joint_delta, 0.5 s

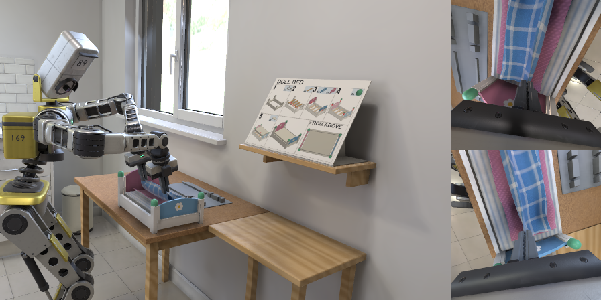R joints 89 67 -93 109 -90 70 -67, 453 -266 138, 19 22 -96, 93 28 25, 2. L joints 105 -7 -109 88 -86 79 22, 395 -79 137, 21 14 -97, -93 -29 -25, 2. Torso joints 367. Base. Camera 201 -1616 547, 33 93 -18, 94 -33 6

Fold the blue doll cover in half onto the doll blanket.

R484529496530481471500498 L498484489518482494538498 B500500500
